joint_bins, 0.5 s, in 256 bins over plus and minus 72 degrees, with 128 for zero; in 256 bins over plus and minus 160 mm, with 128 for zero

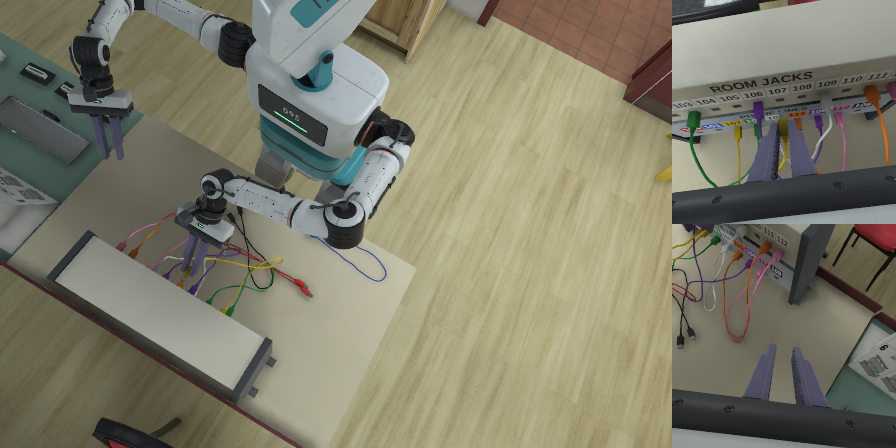R joints 110 87 -92 118 100 -75 -1, 445 -344 1029, 42 27 -87, 55 -84 0, 24. L joints 107 9 -106 96 67 -77 96, 563 -8 975, 62 4 -79, 7 -100 0, 14. Torso joints 335. Base. Camera 711 346 2099, -38 -10 -92, -54 83 13

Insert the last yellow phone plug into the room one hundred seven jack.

128 128 128 128 128 128 128 47 126 127 129 117 129 132 119 0 128 128 128 128
